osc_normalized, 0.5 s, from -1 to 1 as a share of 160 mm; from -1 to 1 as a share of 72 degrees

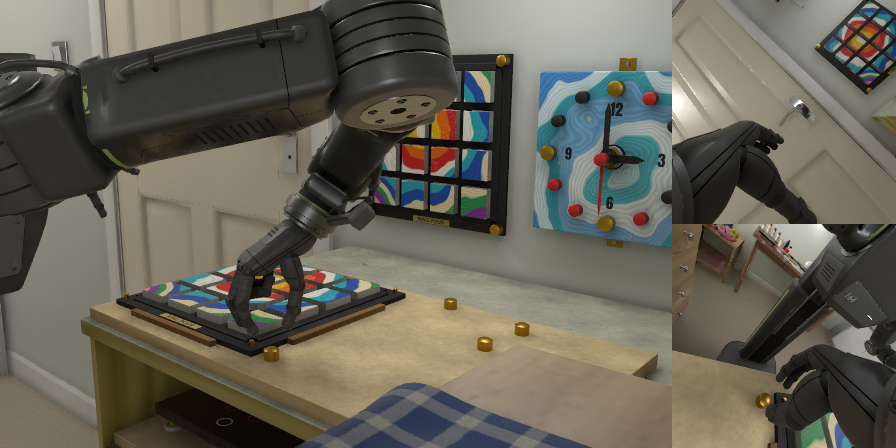R 334 -215 63, 0 0 -100, -87 50 0, 28, tips 13 19 104, 20 60 105, 5 60 106, -8 34 56, -18 33 50. L 500 379 130, 71 0 -71, -71 0 -71, 81, tips 13 10 103, 18 -89 104, 3 -90 105, -11 -90 102, -24 -88 86. Base. Camera -187 -801 344, 72 66 -21, 68 -74 -1

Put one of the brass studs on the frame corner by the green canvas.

[0.003, 0.003, -0.010, 0.001, 0.003, 0.000, 0.30, 0.000, 0.000, 0.000, 0.000, 0.000, 0.000, 0.000, 0.000, 0.000, 0.000, 0.000, 0.000, 0.000, 0.000, 0.000, 0.000, 0.000, 0.000, 0.000, 0.000, 0.000, -1.00, 0.000, 0.000, 0.000, 0.000, 0.000, 0.000, 0.000, 0.000, 0.000, 0.000, 0.000, 0.000, 0.000, 0.000, 0.000, 0.000, 0.000, 0.000]
